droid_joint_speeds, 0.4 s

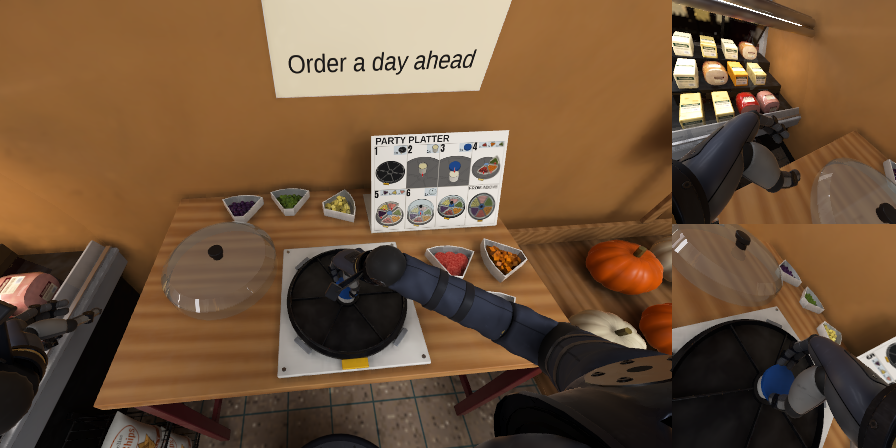R joints 17 38 -41 116 20 -70 35, 469 -152 928, 0 0 -100, 97 26 0, 44, tips 14 15 124, 24 72 125, 5 74 125, -10 43 56, -22 41 51. L joints -14 63 -9 127 -1 -60 136, 495 373 1047, 70 -33 -64, -42 -91 0, 52, tips 15 -13 124, 24 -80 125, 6 -80 125, -10 -40 66, -22 -39 60. Torso joints 834. Base. Head -17 47. Camera 121 -22 1545, 65 -20 -73, -29 -96 0

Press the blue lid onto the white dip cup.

[0.03, 0.02, 0.02, 0.09, 0.04, -0.09, 0.01, 0.70, 0.000, 0.000, 0.000, 0.000, 0.000, 0.000, 0.000, 0.000, 0.000, 0.000, 0.000, 0.000, 0.000, 0.000, 0.000, -0.04, 0.01, 0.03, 0.02, -0.01, 0.01, 0.02, 0.46, 0.000, 0.000, 0.000, 0.000, 0.000, 0.000, 0.000, 0.000, 0.000, 0.000, 0.000, 0.000, 0.000, 0.000, 0.000, 0.000, 0.000, 0.000, 0.000, 0.00, 0.00]
